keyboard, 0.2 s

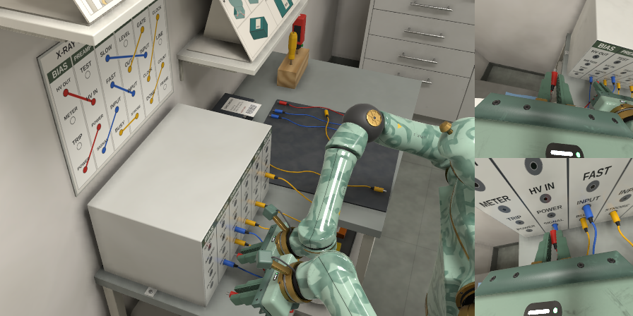R 18 955 776, -71 64 29, 38 0 93, 12. L 5 824 577, -71 64 28, 37 1 93, 12. Base. Camera 1891, 0 65 76, 100 0 0

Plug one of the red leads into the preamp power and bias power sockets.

R> a6 w3 x12 L> x12
